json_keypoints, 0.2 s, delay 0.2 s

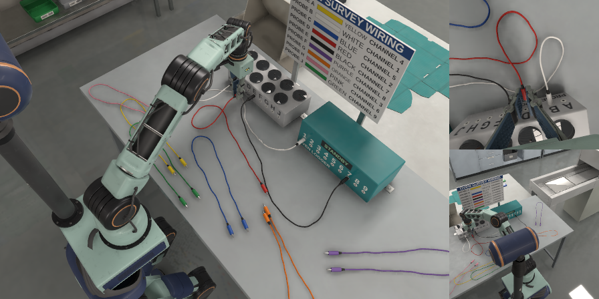R 612 195 56, 0 0 -100, 0 100 0, 10. Base. Camera -9 -526 1134, 33 43 -84, 78 -63 -2
{"arm": {"points": [611.5, 195.2, 175.8, 611.6, 179.6, 55.9, 611.6, 209.8, 55.8]}, "base": [0.0, 0.0, 0.000]}

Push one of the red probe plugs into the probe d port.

{"arm": {"points": [614.4, 192.0, 174.9, 614.8, 181.5, 54.9, 614.8, 201.5, 54.9]}, "base": [0.1, 0.0, 0.000]}
